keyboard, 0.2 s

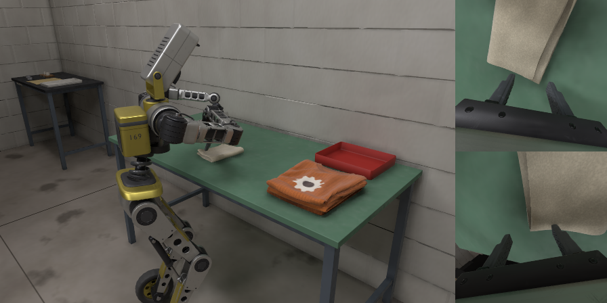R -151 632 1738, -31 90 31, 62 44 -65, 75. L -36 627 1859, 22 95 -23, -67 32 67, 60. Base. Camera 1506, -1 36 93, 100 2 0

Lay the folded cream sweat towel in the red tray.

R> d5 r32 s14 k2 e2 l1 L> d5 r26 s7 i2 j2
